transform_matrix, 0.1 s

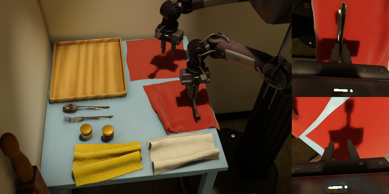R 319 -262 92, 0 0 -100, 82 -57 0, 33. L 252 -35 49, 0 18 -98, 100 -2 0, 6. Base. Camera 548 810 1039, -8 -65 -75, -99 12 0
right matrix: 0.575 0.818 -0.002 0.319 0.818 -0.575 0.004 -0.262 0.002 -0.004 -1.000 0.092; gripper: 0.033
left matrix: 0.022 1.000 0.005 0.252 0.983 -0.023 0.181 -0.035 0.181 0.001 -0.983 0.049; gripper: 0.006
base: 0.000 0.000 0.000

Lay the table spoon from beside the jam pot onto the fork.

right matrix: 0.575 0.818 -0.002 0.319 0.818 -0.575 0.004 -0.263 0.002 -0.004 -1.000 0.092
left matrix: 0.006 1.000 0.000 0.245 0.985 -0.005 0.174 -0.038 0.174 -0.001 -0.985 0.040
